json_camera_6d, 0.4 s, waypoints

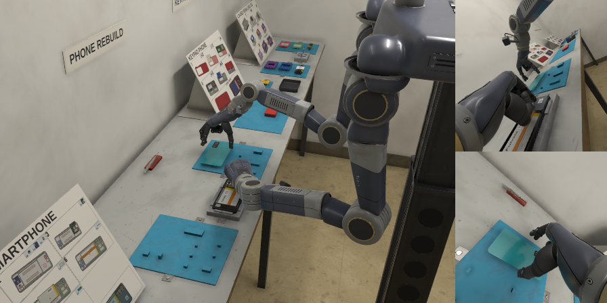R -35 -29 1654, -3 87 49, -97 -15 21, 84, tips 15 -2 125, 24 99 126, 7 96 125, -10 40 66, -21 39 60. L 38 90 1467, -14 39 91, 14 92 -37, 0, tips 21 -44 80, 17 -48 124, 6 -43 74, -10 -40 66, -22 -39 60. Base. Camera 849, 2 -87 -49
{"right": {"position": [-0.035, -0.029, 1.654], "rotation": [-0.253, 0.467, -0.847, -0.967, -0.148, 0.207], "gripper": 0.084, "thumb": [0.015, -0.002, 0.125], "index": [0.024, 0.099, 0.126], "middle": [0.007, 0.096, 0.125], "ring": [-0.010, 0.040, 0.066], "little": [-0.021, 0.039, 0.060]}, "left": {"position": [0.038, 0.090, 1.467], "rotation": [0.979, -0.079, 0.187, 0.145, 0.918, -0.368], "gripper": 0.000, "thumb": [0.021, -0.044, 0.080], "index": [0.017, -0.048, 0.124], "middle": [0.006, -0.043, 0.074], "ring": [-0.010, -0.040, 0.066], "little": [-0.022, -0.039, 0.060]}, "base": [0.000, 0.000, 0.000]}

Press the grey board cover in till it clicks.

{"right": {"position": [-0.036, -0.025, 1.658], "rotation": [-0.266, 0.471, -0.841, -0.964, -0.152, 0.219], "gripper": 0.083, "thumb": [0.015, -0.003, 0.125], "index": [0.024, 0.099, 0.126], "middle": [0.007, 0.096, 0.125], "ring": [-0.010, 0.040, 0.066], "little": [-0.021, 0.039, 0.060]}, "left": {"position": [0.038, 0.102, 1.473], "rotation": [0.979, -0.079, 0.187, 0.145, 0.919, -0.367], "gripper": 0.000, "thumb": [0.021, -0.045, 0.081], "index": [0.017, -0.047, 0.124], "middle": [0.006, -0.043, 0.074], "ring": [-0.010, -0.040, 0.067], "little": [-0.022, -0.039, 0.059]}, "base": [0.000, 0.000, 0.000]}
